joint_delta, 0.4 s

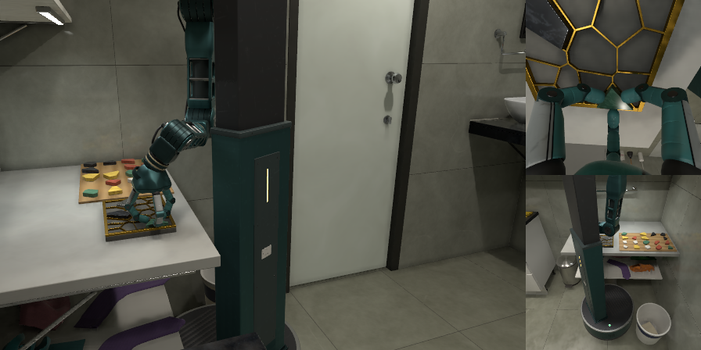R joints -123 -1 101 -39 -95 -97, -32 293 22, -3 2 -100, -81 -59 1, 28, tips 0 -22 136, 18 11 137, -19 11 136. Torso joints 748. Base. Camera -887 925 470, 59 -75 -29, -78 -62 1

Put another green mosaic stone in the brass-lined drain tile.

R502500520499486486504t500498500i502501500m498501500 B500500500
